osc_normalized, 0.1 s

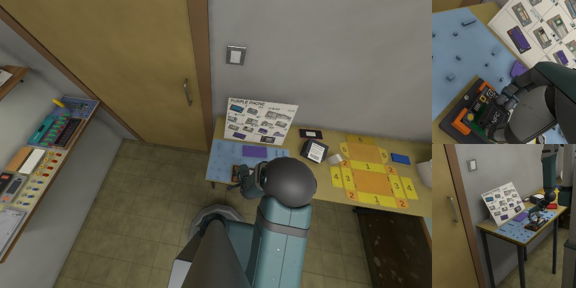R 44 440 51, 2 0 -100, -3 100 0, 34, tips 15 22 124, 21 70 125, 4 73 125. Base. Head 100 66. Camera -71 232 908, -7 40 -91, 98 18 0

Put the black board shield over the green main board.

[-0.003, 0.005, -0.015, 0.000, 0.000, 0.000, 0.61, 0.000, 0.000, 0.000, 0.000, 0.000, 0.000, 0.000, 0.000, 0.000, 0.000, 0.000, 0.000, 0.000, 0.000]
